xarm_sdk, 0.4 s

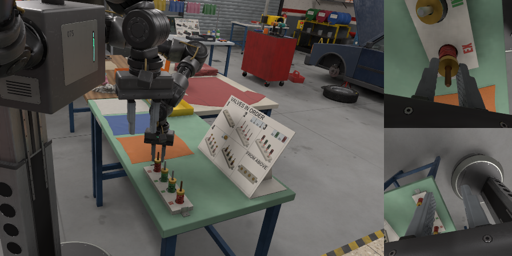R 419 -291 412, 0 0 -100, -87 -50 0, 36. L 357 156 73, 0 0 -100, -99 -13 0, 25. Base. Camera 593 -883 697, -10 91 -41, 98 16 11
right.set_servo_cartesian([419.1, -290.8, 411.7, -179.8, 0.0, -59.9])
right.set_gripper_position(278)
left.set_servo_cartesian([357.4, 156.1, 72.6, -179.8, -0.1, -82.6])
left.set_gripper_position(194)
base.move(0.0, 0.0, 0.0)

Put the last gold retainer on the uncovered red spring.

right.set_servo_cartesian([419.1, -290.7, 411.7, -179.9, 0.0, -59.9])
left.set_servo_cartesian([357.9, 155.9, 70.9, -179.8, 0.0, -82.5])
left.set_gripper_position(0)
